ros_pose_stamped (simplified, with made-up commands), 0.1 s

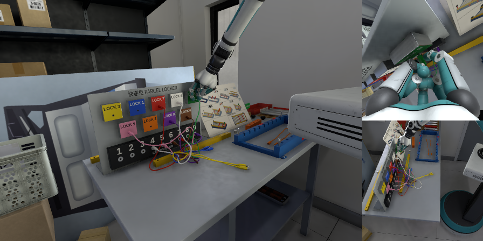R 729 208 239, 40 36 -84, -82 -26 -50, 24, tips 0 16 123, 16 -5 147, -15 -21 75, 12 -15 97, -16 -5 147. Base. Camera -130 504 386, 94 -23 -27, -26 -96 -7
pose: {position: {x: 0.7285, y: 0.2080, z: 0.2387}, orientation: {x: -0.790, y: 0.545, z: -0.065, w: 0.274}}
gripper: {position: 0.0245}
thumb: {thumb_x: 0.0000, thumb_y: 0.0162, thumb_z: 0.1227}
index: {index_x: 0.0156, index_y: -0.0050, index_z: 0.1469}
middle: {middle_x: -0.0150, middle_y: -0.0207, middle_z: 0.0749}
ring: {ring_x: 0.0120, ring_y: -0.0148, ring_z: 0.0972}
little: {little_x: -0.0156, little_y: -0.0052, little_z: 0.1467}
base: {forward: 0.0000, left: 0.0000, turn_left: 0.000}

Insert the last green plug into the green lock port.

pose: {position: {x: 0.7157, y: 0.2054, z: 0.2351}, orientation: {x: -0.782, y: 0.541, z: -0.084, w: 0.298}}
gripper: {position: 0.0319}
thumb: {thumb_x: 0.0000, thumb_y: 0.0281, thumb_z: 0.1027}
index: {index_x: 0.0154, index_y: -0.0051, index_z: 0.1469}
middle: {middle_x: -0.0131, middle_y: -0.0179, middle_z: 0.0900}
ring: {ring_x: 0.0120, ring_y: -0.0169, ring_z: 0.0928}
little: {little_x: -0.0152, little_y: -0.0054, little_z: 0.1467}
base: {forward: 0.0001, left: -0.0002, turn_left: 0.000}
